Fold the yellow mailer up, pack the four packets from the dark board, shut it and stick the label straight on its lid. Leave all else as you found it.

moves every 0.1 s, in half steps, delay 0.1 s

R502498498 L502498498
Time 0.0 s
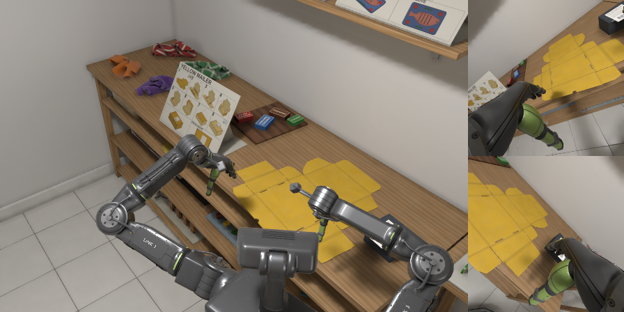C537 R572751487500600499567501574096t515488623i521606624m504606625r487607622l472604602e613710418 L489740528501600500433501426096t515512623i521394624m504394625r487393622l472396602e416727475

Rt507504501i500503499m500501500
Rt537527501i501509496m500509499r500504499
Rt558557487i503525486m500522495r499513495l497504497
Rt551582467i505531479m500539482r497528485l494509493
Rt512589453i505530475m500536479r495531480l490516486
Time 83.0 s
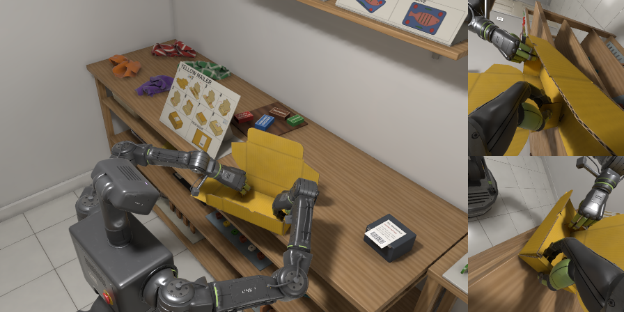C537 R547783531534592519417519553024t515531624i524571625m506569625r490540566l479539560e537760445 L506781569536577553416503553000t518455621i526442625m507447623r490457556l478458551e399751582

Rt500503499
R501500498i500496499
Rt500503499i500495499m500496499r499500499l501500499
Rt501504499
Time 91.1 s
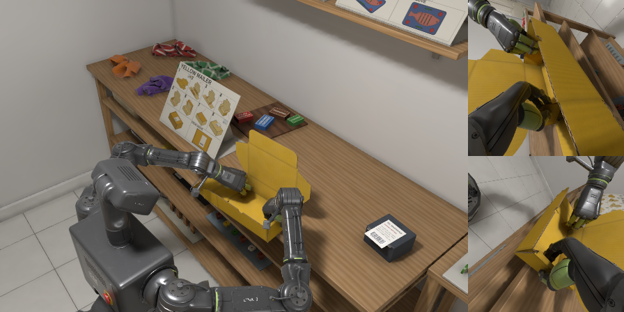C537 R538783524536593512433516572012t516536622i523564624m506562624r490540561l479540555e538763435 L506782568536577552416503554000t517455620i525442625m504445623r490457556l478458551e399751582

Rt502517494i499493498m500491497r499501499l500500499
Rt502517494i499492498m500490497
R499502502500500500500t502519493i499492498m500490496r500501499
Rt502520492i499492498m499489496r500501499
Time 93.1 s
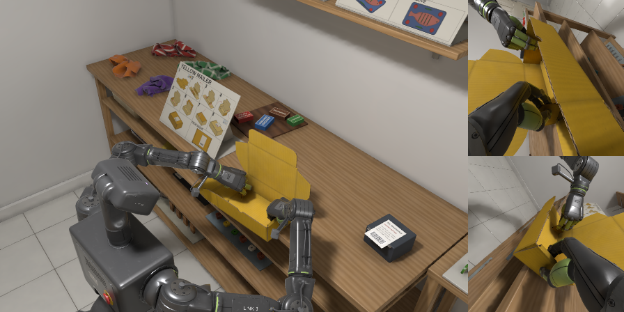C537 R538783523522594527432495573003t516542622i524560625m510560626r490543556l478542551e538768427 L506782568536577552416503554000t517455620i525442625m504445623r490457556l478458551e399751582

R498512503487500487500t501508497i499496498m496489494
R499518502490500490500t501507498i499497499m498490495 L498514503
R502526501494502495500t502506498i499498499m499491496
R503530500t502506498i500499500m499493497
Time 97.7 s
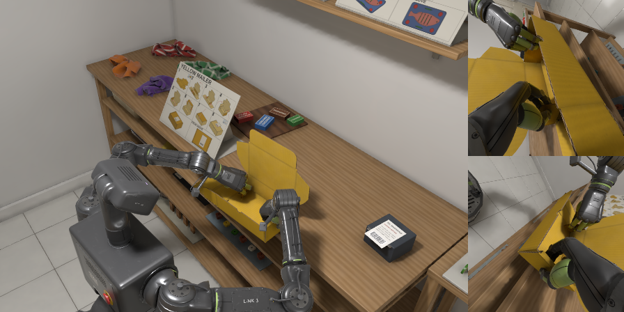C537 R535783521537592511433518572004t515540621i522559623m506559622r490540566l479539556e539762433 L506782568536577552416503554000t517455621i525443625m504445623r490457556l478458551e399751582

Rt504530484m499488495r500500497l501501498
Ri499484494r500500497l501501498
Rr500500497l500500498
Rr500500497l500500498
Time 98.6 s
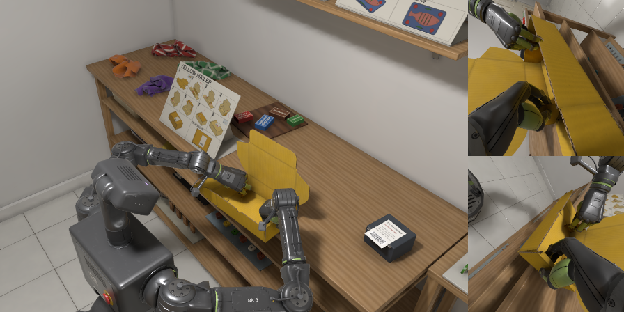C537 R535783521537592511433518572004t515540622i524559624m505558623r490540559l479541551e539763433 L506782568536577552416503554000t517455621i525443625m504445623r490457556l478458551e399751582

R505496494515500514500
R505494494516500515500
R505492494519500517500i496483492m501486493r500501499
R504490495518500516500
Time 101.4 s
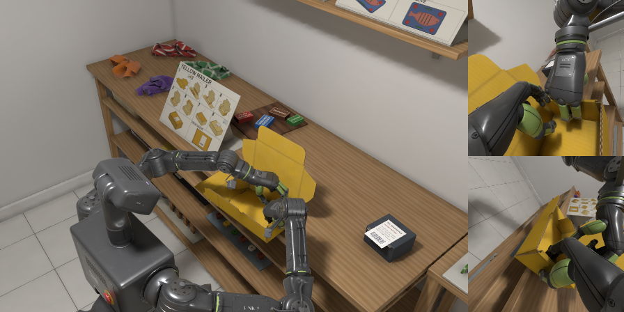C537 R536782521526594522435500576009t515536624i524559625m506560625r490542558l478540553e539767427 L536767533536593488408537512039t515480624i524426625m506426625r490459566l478460559e428753572

hold
L494498501
hold
Rt501505499 L498500499t500502500i500499500m500499500
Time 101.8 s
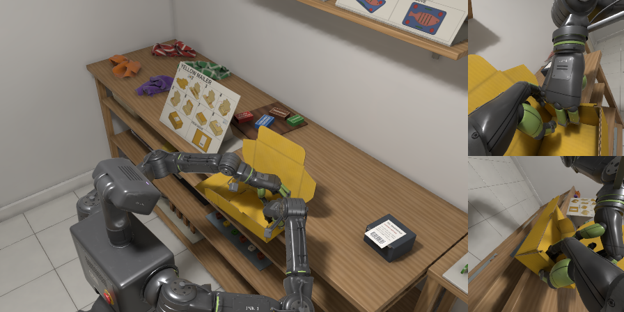C537 R536782521526594522435500576009t515536624i524559625m506560625r490542558l478540553e539767426 L536768532536592488408537512039t515480624i524426625m506426625r490460566l478460559e429754571

Rt501506498i499497499m500498499r500500499 L502506497
Rl500501499 L506514495m500499500
Ri499496499m500497499r500501498 L505518496
L501518498
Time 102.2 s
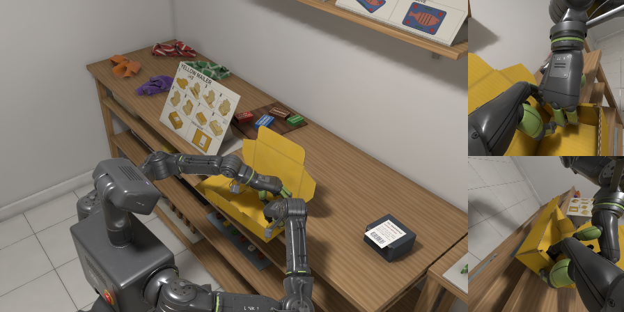C537 R536782521526594522435500576007t515538623i523559625m506560624r490542558l478541552e539767426 L537770532536593488408537512041t515481624i524425625m506425625r490460566l478460559e430755570

Rl501501499 L498516499
L496516499
L497522500
R497496500 L497526500
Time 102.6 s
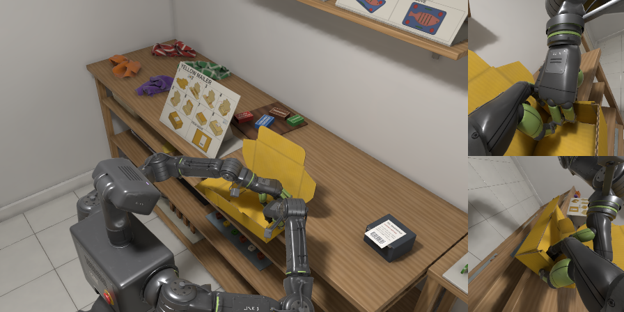C537 R536782521526594522435500576006t515537623i523558625m506559624r490543556l478542551e539767426 L538772531538592488409539512043t515482624i524423625m506425625r490460566l478460559e430757570

Li499504500
Li499505500
Ri500498499 Li499507500
Rt501506499 Li499508500
L498518503
Li498509500
Ri500497499 Li498510500m500499500
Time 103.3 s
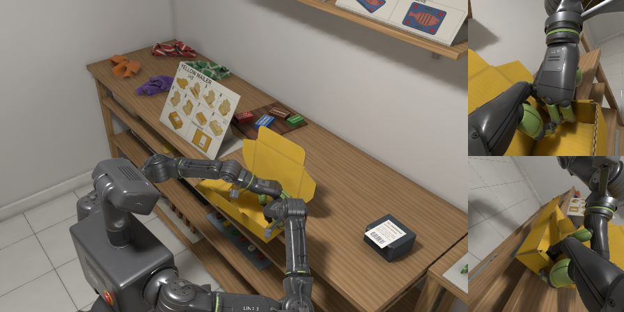C537 R536782521526594522435500576006t516537624i523558625m506559624r490543556l479542551e539767427 L538773531539591488409540512043t515482624i525421625m506426625r490460566l478460559e429758570

Rt500506498 L498522503
L498526503i498511500m500498501
L498530503
L498532503i498512499
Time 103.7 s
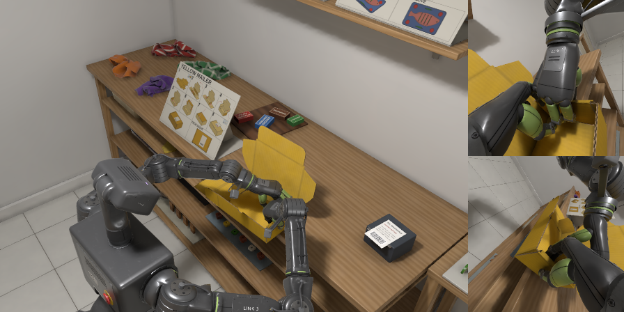C537 R536782521526594522435500576006t515537624i524558625m506559624r490543556l479542551e539767427 L538773531539591488409541512043t515482624i524422626m506426625r490460566l478460559e429758570

Rt501507498 Lm501498501
L498532503i498513499
Li498514499m501497501
hold
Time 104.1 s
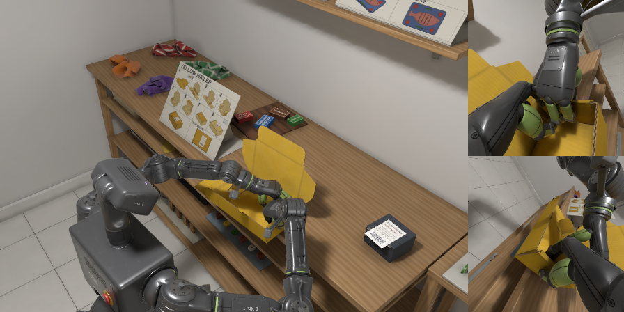C537 R536782521526594522435500576006t515537624i524558625m506559624r490543556l479542551e539767427 L538773531540591487410542512043t515482624i524422626m506426625r490460566l478460559e429759570

Li498515499
Li498516498
Rt501505499i499498500
Rt500502500i500499500m500499500 Li498517498
Rt500499500i500501500m500501500 Li498517498m501496501
Rt500497500i500503500m500503500 Li498517497
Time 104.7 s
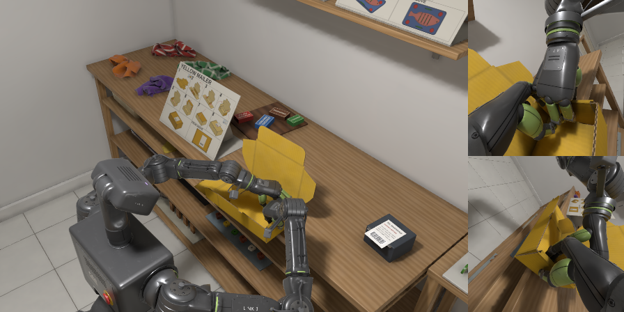C537 R536782521526594522435500576007t515537624i524558625m507559625r490543556l479542551e539767427 L538773531540591487410542512043t515482624i524422626m506426625r490460566l478460559e429759570

Rt500496500i500505500m500505500 Li498518497
hold
Li498518497m500495501
Ri500500499 Li498519497
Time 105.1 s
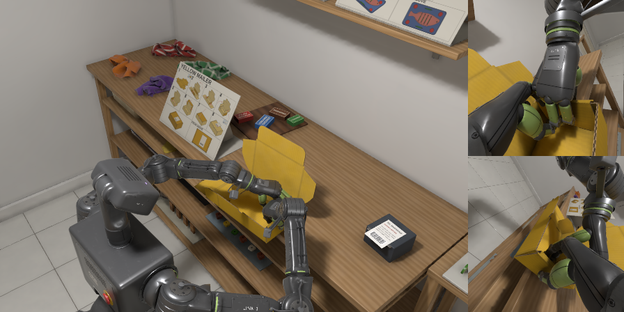C537 R535782521526594523435500576017t515533624i524564625m507565625r490543556l479542551e539767427 L538773531540591487410542512042t515482624i524423626m507426625r490460566l478460559e429759570

Rt500497500i500501499m500501500r500499501l500499501 L496530502
Rt500496500m500502500r500498504l500500503 L498512503i497519496
Ri500502500r500499504l501498505 L498490503i497520496
Rm500502501r500497504l500499503 L495474504m501495500e504470501
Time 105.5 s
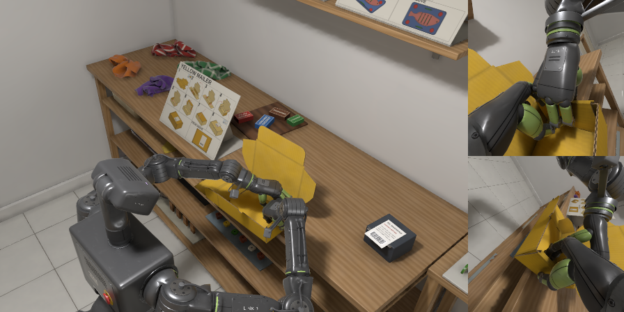C537 R536782521526594522435500576022t515529624i524567625m507567625r490541560l478541554e539767427 L538772531538592488409539512041t515482624i524426626m506427625r490460566l478460559e430758570

Rt500499500r500499506l501498505 L492464504
Rt500499500i499500501l500499504 L493472502i499503499m500499500
Rm500498500l501498503 Li501491502m499503500
Rl500500502 Li501487503m499504500
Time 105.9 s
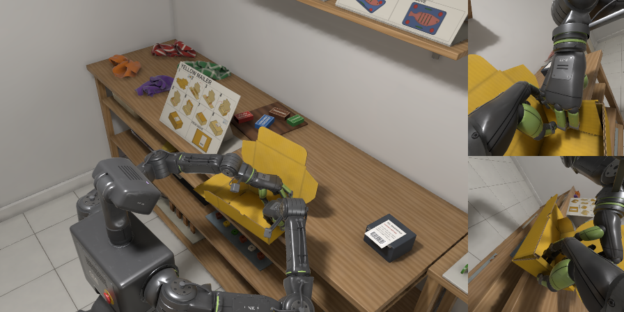C537 R536782521526594523435500576026t515527625i524568626m507567626r490540565l479539559e539766426 L537768532536592488408538512036t515482624i522439623m506422626r490460566l478460559e430753570

Ri500499500r500500501l500500502 Li502487503
Rl500500501 Li501492501
Ri500498499m500499499
Rt501502499 L496498502
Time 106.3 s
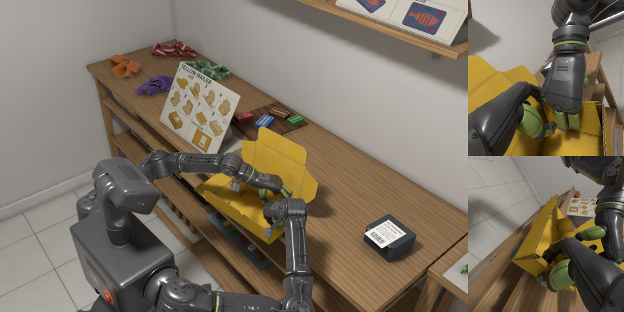C537 R536782521526594522435500576025t515527625i524568626m507566626r490540566l479539560e539766426 L537767532536592488408538512041t515482624i523426625m506425625r490460566l478460559e430753570

R498500499 Li500499500
Rm499499500
L496498499
Rt501506499i500498500m500497499r500500499l500500499
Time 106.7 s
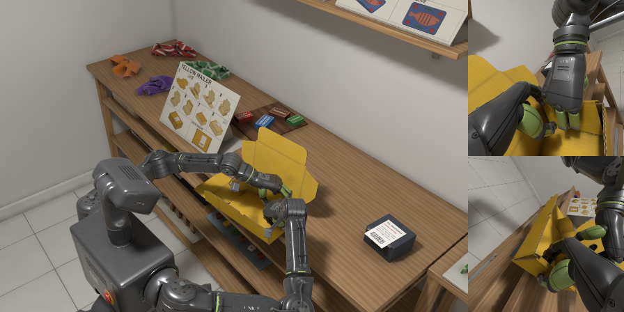C537 R536782521526594522435500576024t515527624i523567625m506566625r490540566l479539560e539767426 L537767532536592488408538512042t515482624i523425625m506425625r490460566l478460559e430753570

Rt501511498i500495499m500495498r500500497l500500497
R496500499497500498500t502522493i499490497m500490496l501500497
R497504498489500491500t504533486i498483494m499484493r500500497
R497506500487500487500t504534483i497482493m499482491r500500497l501501497
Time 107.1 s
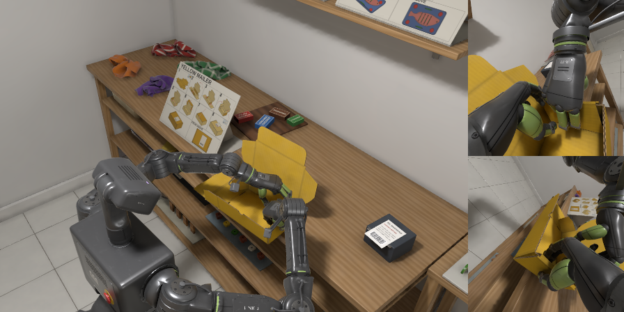C537 R536783520527594520435503576015t515534623i524564625m506564624r490540563l479539557e539766426 L537768532536593489408537512042t515482624i523425625m506425625r490460566l478460559e430753570

R497504500492500491500i497481493m499481491
R497502500495500496500t504531485r500500497
Rr500500497l500500498
Rl500500498
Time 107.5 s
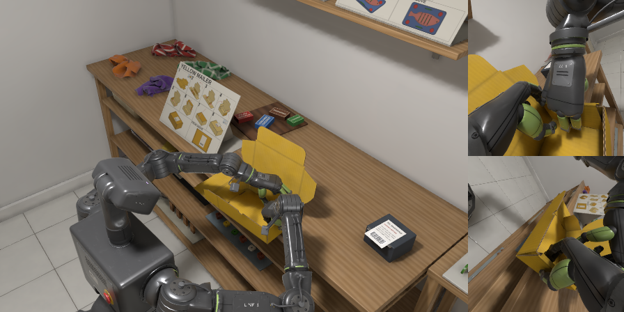C537 R536783520532593515435510575010t515536622i522561624m506561624r490540560l479540554e539764429 L537767532536592489408538512042t515482624i523425625m506425625r490460566l478460559e430753570

hold
Rr500501498l500501498
hold
R498502499502500501500
R498502499505500504500r499501499l500501499
R500500497508500506500
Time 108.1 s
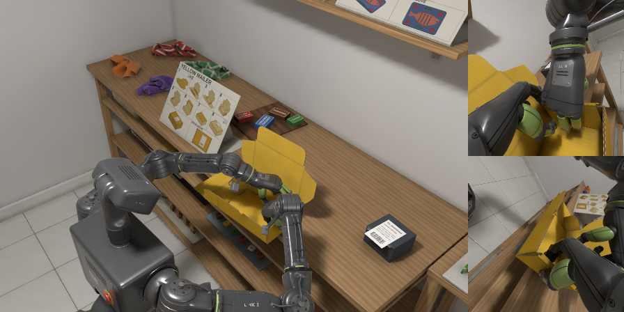C537 R536783520532593516435509575010t515536622i522561624m506561624r491541557l479541552e539765429 L537767532536592488408538512042t515482624i523425625m506425625r490460566l478460559e430753570

R500498497510500510500
R501496498510500510500r500502499
R500496500508500506500
hold
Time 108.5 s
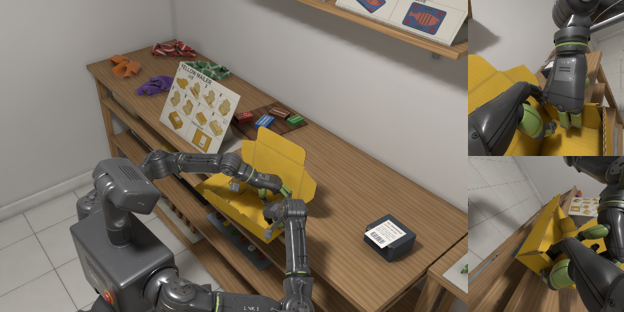C537 R536783520526594522434500576009t514537622i522562624m506562624r490542556l478541551e538767426 L537768532536592488408537512042t515482624i523425625m506425625r490460566l478460559e430753570

hold
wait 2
R498496499
R498494499
Rt505529486
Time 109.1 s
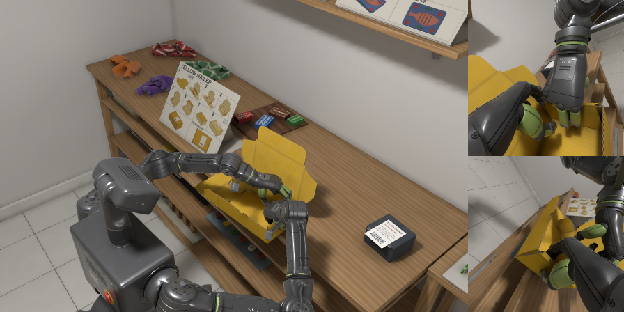C537 R536783520525594524434499575009t514537622i522562624m506562624r490543556l478541551e538767425 L537768532536592489408537512042t515482624i523425625m506425625r490460566l478460559e430753570

hold
hold
R500496497508500506500
R502496494515500514500
R503494492519500517500t504528486m499481490e496518466
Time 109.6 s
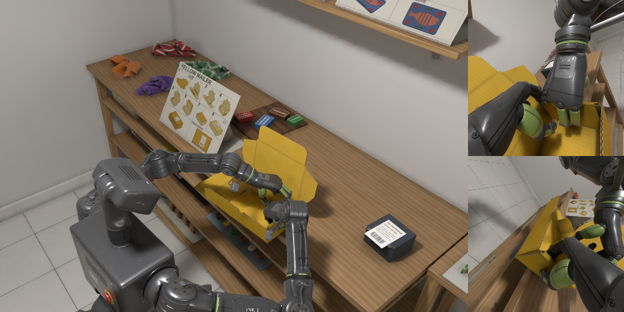C537 R536782520522594527435494575009t514538622i522562624m506562625r490543556l478541551e538769423 L537767532536592488408538512042t515482624i523425625m506425625r490460566l478460559e430753570

R503494492521500516500
R502496497513500510500
Rt505526487i498482492m498479488
R495498504493500492500
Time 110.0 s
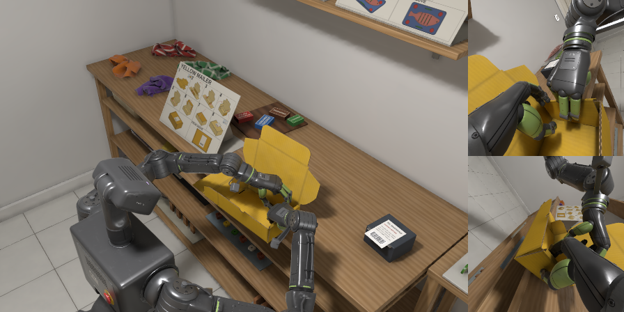C537 R537782519513592537436480574009t513539621i522562624m507563625r490543556l478541551e537771419 L537767532536593489408537512042t515482624i523425625m506425625r490460566l478460559e430753570

R491500505484500485500
R490500507482500484500
R491500505484500485500
R495498504489500491500
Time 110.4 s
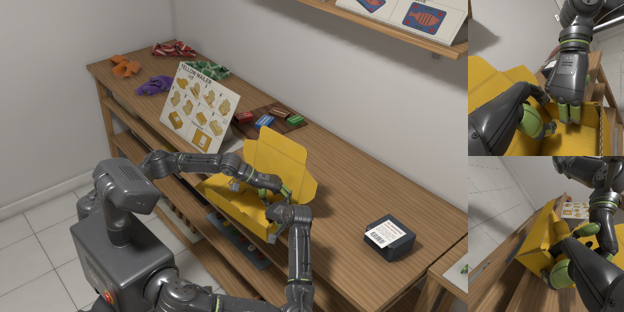C537 R536783520521594528435492575008t514539622i522562624m506562625r490543556l478541551e538768423 L537768532536592489408537512042t515482624i523425625m506425625r490460566l478460559e430753570

hold
hold
hold
L477494530513522513500t500505500i500494500m500495500
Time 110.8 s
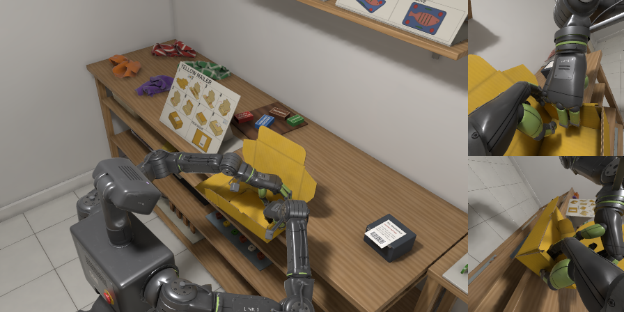C537 R536783520524594524434498575009t514538622i522561624m506561624r490543556l478541551e539767425 L537768532536592489408537512042t515482624i523425625m506425625r490460566l478460559e430753570

L454490560526546522500t500506500i500493500m500494500
L444494570530556523500t500507500i500492500m500493500
L446506564530558523500
L452526556531560522500t500505500i500496500m500495500
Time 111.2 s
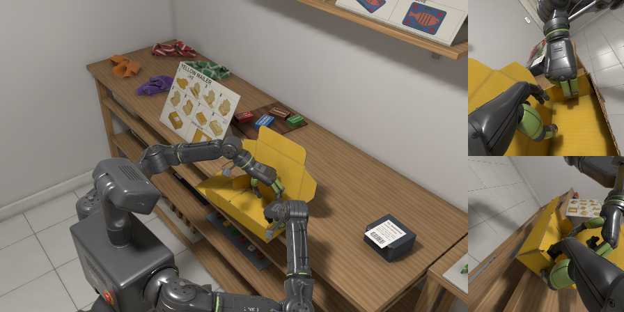C537 R536783520525594524434498575009t514538622i522561624m506561624r490543556l478541551e539767425 L526768546518598500415515551056t515488624i523417625m506418625r490460566l478460559e428748572

L457546546528556519500m500497500
L471574531519536512500
L486588515
L492576504
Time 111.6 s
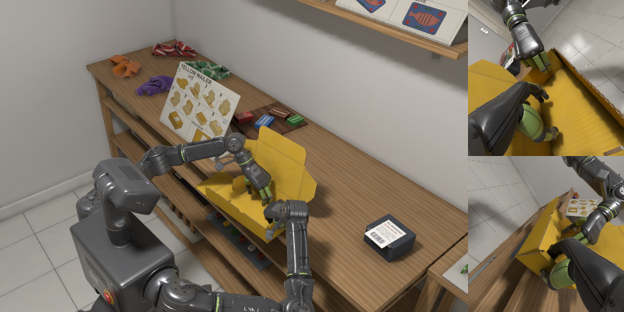C537 R536783520524594524434498575008t514538622i522561624m506561624r490543556l478541551e539767425 L520780553510599510432500573062t514492624i523415625m506415625r490460566l478460559e429750571

L496552499
L498526499
R498494499503500500500
R500492497508500506500 Li501498501
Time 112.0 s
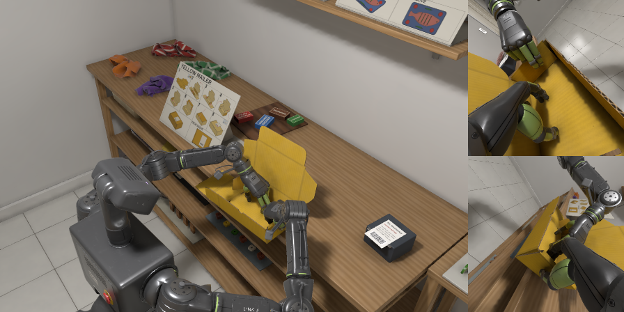C537 R536783520525594524434498575009t514538622i522561624m506561624r490543556l478541551e539767425 L520787553512599509432502573061t514492624i523416625m506415625r490460566l478460559e428756571

R502490494513500513500
R505490494516500515500 Lt501500501i501497501
R506488492519500515500
R506486492516500512500t504526488i499483493m499480488
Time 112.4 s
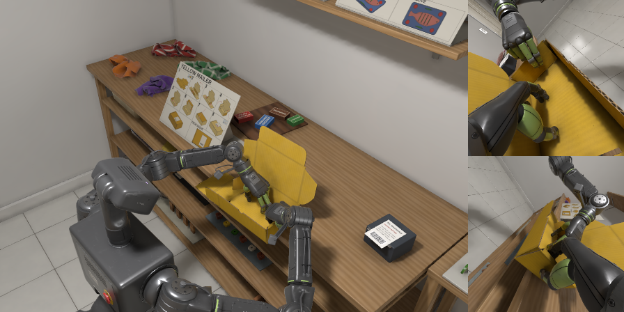C537 R536783520516593532435486574008t514538622i522561624m506562625r490543556l478541551e538770422 L520787554512599508432502573061t515491624i524416625m506415625r490460566l478460559e428757571

R504486495510500507500 Lt500502500
R502488497506500502500 Li501498501
R502488497504502501500
Lt500504500
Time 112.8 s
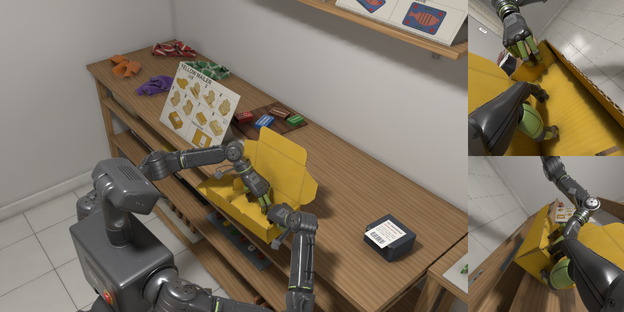C537 R537783519512592538435478573008t513537622i523559624m500560624r490543556l478541551e537772419 L520787553512599509432502573061t515490625i523414626m506415625r490460566l478460559e428756571

Rt505528486i498486494m505482489
Lt500504500i501500500
hold
R501488498t504522491i499489496m506485492
Rt501507498i500496499m502495498 Li501500500
Rt500499500i500501500m499501500 Lt500504500
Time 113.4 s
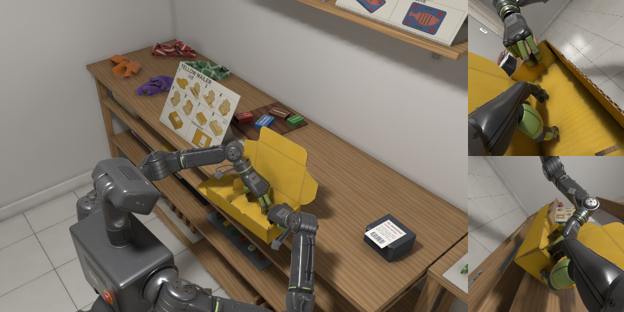C537 R537783519512592538436478573008t513537622i522560624m501561624r490543556l478541551e537772419 L520787553512599508432502573062t515491624i524414626m506415625r490460566l478460559e428756571

Rt499497500i500502500m496502500 Li501500500
Li501501500
Rm499500499 Lt501505500
R500500500498500499500t500497500i500500499m501500499r500499502l500499501
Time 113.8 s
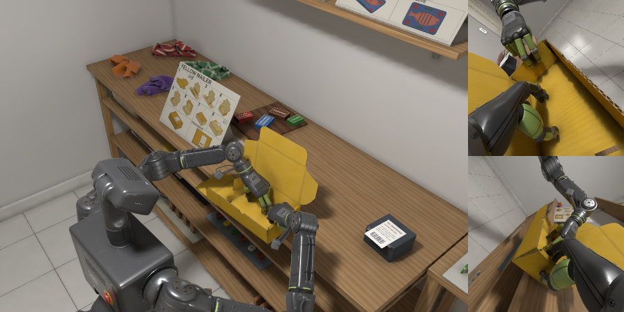C537 R537781519512591539436477573015t513534623i523564625m499564625r490543556l478541551e537772418 L520787553512599509432502573062t515491624i524414625m506415625r490460566l478460559e428756571

R500504507487500490500
R499508514477500480500i499499499
R497508513471500475500l500500501
R495504509471502475500t502499502i500504501m503499501r500498508l501499508
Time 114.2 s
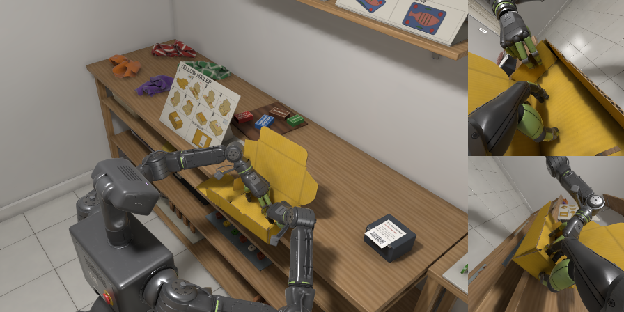C537 R537782520519593531434488575019t513531623i523565624m500565624r490542558l478541552e538770422 L521787553512599509432502573063t515493625i524414625m506415625r490460566l478460559e428756571

R496502505474502478500i501504501m506498501 Lt501503500i501501501
R495504504479500481500t502501501i501504501r500499507l501499506 Lt501502500
R496504502485500486500t501505499i500499500m503498499
R497502500490500493500t502520493i499490498m500491496r500501498l500500498
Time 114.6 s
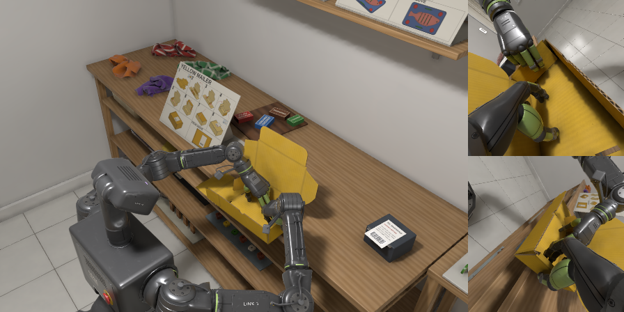C537 R537783521534593513435513575021t515530624i523569625m505565625r490540565l479539559e539763431 L520787553512599509432502573064t515494625i524414625m506415625r490460566l478460559e428756571

R498500499495500496500t504533485i498483495m499485493r500500497 Lt500495500i500504500m500502500r500500499
Rt505535482i498482494m499482491l501500497 Lt500490500i500506500m500505499r500500497l500500498
Rt505534483m500483492r500500497l501501497 Lt500488500l501500497
Rr500500497 Lt501490499r500500497
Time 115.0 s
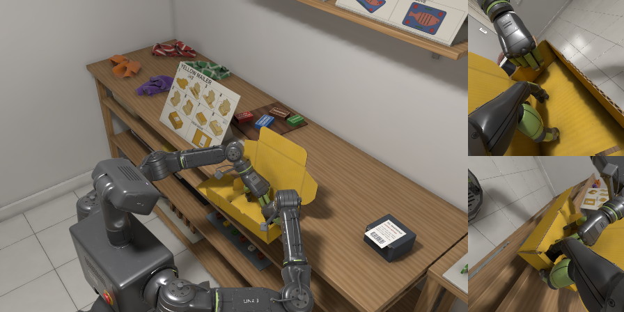C537 R538784520538592509436519574005t515539622i522559623m505558623r490541563l479539557e539762432 L521787553512599508432502573062t515493624i524414625m506417625r490460565l478460559e428757571

Rt505532483i499489496l500500498 Lt501493500i500504500m500499500r500500497l501499498
Rr500500497l500500498 Lt501497500i500503500r500500497l500500498
R493496502505498506500m498485493l500500498 Lt501501500i500502500m500497500l500500498
R496494499511498511500r500501497l500501498 Lt501502500r500499499l500500499
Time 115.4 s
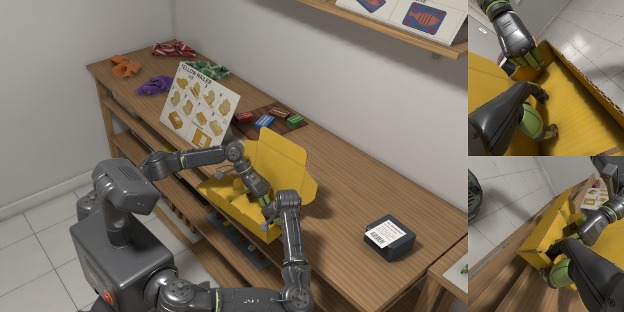C537 R538784520538592509436519574004t516539622i523558623m507558623r490541560l479540555e539762432 L521787553512599509432502573055t514486624i523415625m506418625r490460561l479460555e428756571

R498492499517500513500 Lt501503500i500501500
R498490499519500515500 Li500501501m500499501r500499501l500500502
R498488499521500516500m498484491r499501499l500501498 Lr500500502
R497486500521500516500 Lt501504501r500500503l500501502
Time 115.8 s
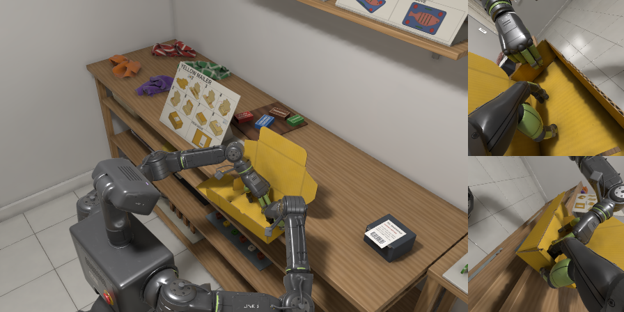C537 R538784520529594518435506575004t515541622i523559623m507559624r490541557l479541553e539766427 L521787553512599509432502573056t514487624i523415625m506416625r490459561l479460555e428756571

R496486502514500511500 Lm500499500l500501502
Rt505530483r500501499
R498486503
Lr499500501
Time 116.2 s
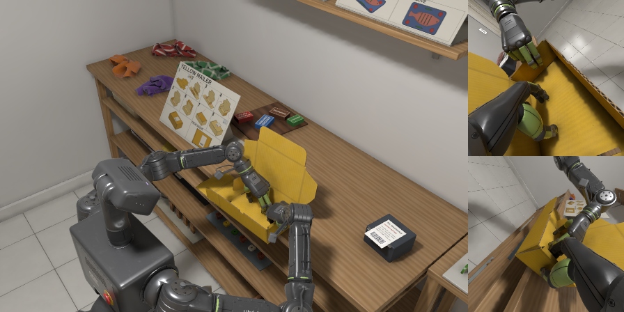C537 R538783520522594527434494575003t515541622i523559623m505559624r490543556l478542551e538769424 L521787553512599509432502573057t514487625i523415625m506415625r491459563l478461558e428756571

Rt504526486i499489496m500486492
R495490504498500496500t503519491i499493497m500489494r500501499 Lt501504500l501500501
R495494504493500492500t502511496i500497499m501493497 Lr500500501
R494502505490500490500t501506498i499500500m501495498e503484515
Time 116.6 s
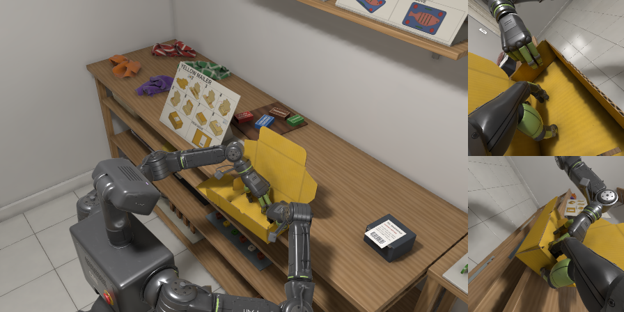C537 R538783520524594525434496575004t515541622i523559624m505560624r490543556l478542551e538768424 L521787553512599509432502573057t514487625i523416625m506415625r490459564l479461558e428756571

R494508505489500489500t501503499i500501500m500497498e503484515
R495516504489500491500t500502500i500502501m500498499
R498522503t500501500i501503501 Li501500500
R499522502t501502500i500501501
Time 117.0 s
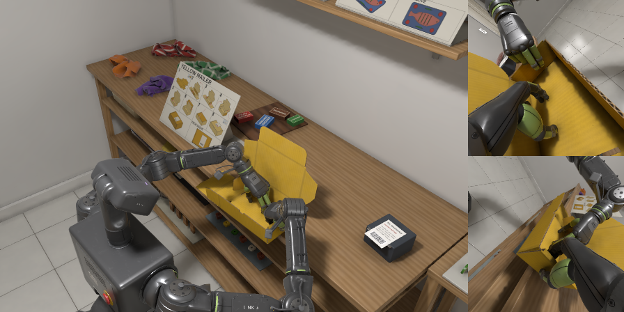C537 R537785520530594519434506575008t514537623i523561624m506559624r490544555l478542551e539766427 L520787553512599509432502573057t514488624i523415625m506415625r490459565l479461559e428757571

R500524500m500499500r500499502l500500501
R500524500496500499500t501503499r500499503
Rt501503499i500501500l501499502
Rt501502499m499500500r500499504l501499502
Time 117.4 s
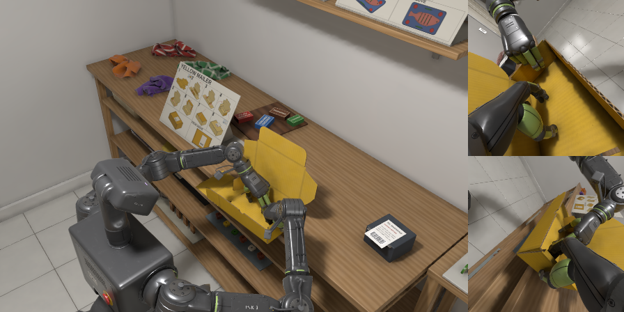C537 R537785521531593519434506575010t515536624i523562625m506559624r490543554l478542551e539766427 L520787553512599509432502573057t514487624i523415625m506415625r490459565l479461559e428757571

Rr500499504l501499502
Rr500499505
Rt501503500l501500502
Rm501500500
